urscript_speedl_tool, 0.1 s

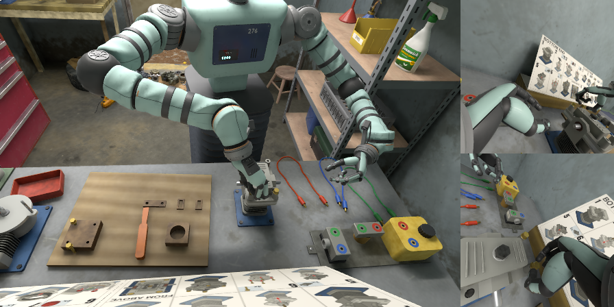R 84 519 366, -2 100 1, 64 2 -77, 8, tips 15 25 91, 15 55 92, 5 36 62. L 313 521 440, -96 26 -8, -9 0 100, 12, tips 13 -22 104, 13 -56 105, 5 -37 62. Base. Camera 678, 4 72 69, 100 -6 0

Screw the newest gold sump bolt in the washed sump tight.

speedl(in_tool([0.004, 0.009, 0.000, -0.04, 0.01, -1.97]), a=5) # right
rq_move(229) # right
set_thumb([0.000, 0.000, 0.000]) # right
set_index([0.000, 0.000, 0.000]) # right
set_middle([0.000, 0.000, 0.000]) # right
speedl(in_tool([0.000, 0.000, 0.000, 0.00, 0.00, 0.00]), a=5) # left
rq_move(217) # left
set_thumb([0.000, 0.000, 0.000]) # left
set_index([0.000, 0.000, 0.000]) # left
set_middle([0.000, 0.000, 0.000]) # left
set_base([0.000, 0.000, 0.00])
